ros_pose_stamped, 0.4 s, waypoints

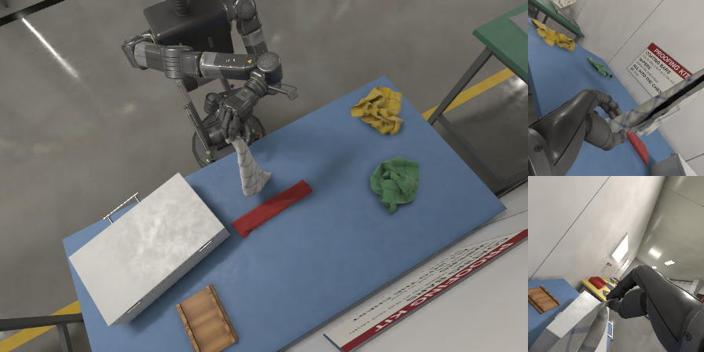R 610 -80 1286, 30 -65 -70, 30 -63 71, 0, tips 13 37 125, 25 44 124, 6 48 126, -10 43 56, -22 41 51. L 485 -31 988, 91 -38 -15, -38 -92 -1, 29, tips 15 -24 124, 24 -69 125, 6 -69 125, -10 -41 66, -21 -40 59. Base. Camera 1054 -152 2019, -36 12 -92, 46 88 -6
right_pose: {position: {x: 0.6101, y: -0.0803, z: 1.2857}, orientation: {x: 0.900, y: 0.200, z: 0.082, w: 0.378}}
right_gripper: {position: 0.0000}
right_thumb: {thumb_x: 0.0134, thumb_y: 0.0373, thumb_z: 0.1248}
right_index: {index_x: 0.0245, index_y: 0.0441, index_z: 0.1235}
right_middle: {middle_x: 0.0060, middle_y: 0.0484, middle_z: 0.1256}
right_ring: {ring_x: -0.0098, ring_y: 0.0428, ring_z: 0.0557}
right_little: {little_x: -0.0216, little_y: 0.0414, little_z: 0.0513}
left_pose: {position: {x: 0.4846, y: -0.0308, z: 0.9880}, orientation: {x: 0.745, y: -0.150, z: 0.638, w: 0.125}}
left_gripper: {position: 0.0293}
left_thumb: {thumb_x: 0.0154, thumb_y: -0.0243, thumb_z: 0.1241}
left_index: {index_x: 0.0237, index_y: -0.0686, index_z: 0.1254}
left_middle: {middle_x: 0.0059, middle_y: -0.0687, middle_z: 0.1251}
left_ring: {ring_x: -0.0099, ring_y: -0.0405, ring_z: 0.0657}
left_little: {little_x: -0.0215, little_y: -0.0396, little_z: 0.0591}
base: {forward: 0.0000, left: 0.0000, turn_left: 0.000}

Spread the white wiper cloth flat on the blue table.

right_pose: {position: {x: 0.6101, y: -0.0807, z: 1.2852}, orientation: {x: 0.900, y: 0.200, z: 0.082, w: 0.378}}
right_thumb: {thumb_x: 0.0186, thumb_y: 0.0683, thumb_z: 0.1109}
right_index: {index_x: 0.0186, index_y: 0.0346, index_z: 0.1182}
right_middle: {middle_x: 0.0048, middle_y: 0.0343, middle_z: 0.1170}
right_ring: {ring_x: -0.0098, ring_y: 0.0422, ring_z: 0.0560}
right_little: {little_x: -0.0212, little_y: 0.0414, little_z: 0.0513}
left_pose: {position: {x: 0.5190, y: -0.0446, z: 0.9657}, orientation: {x: 0.734, y: -0.072, z: 0.672, w: 0.069}}
left_gripper: {position: 0.0193}
left_thumb: {thumb_x: 0.0154, thumb_y: -0.0290, thumb_z: 0.1232}
left_index: {index_x: 0.0233, index_y: -0.0658, index_z: 0.1246}
left_middle: {middle_x: 0.0059, middle_y: -0.0662, middle_z: 0.1243}
left_ring: {ring_x: -0.0099, ring_y: -0.0404, ring_z: 0.0651}
left_little: {little_x: -0.0214, little_y: -0.0396, little_z: 0.0581}
base: {forward: -0.0001, left: 0.0000, turn_left: 0.000}
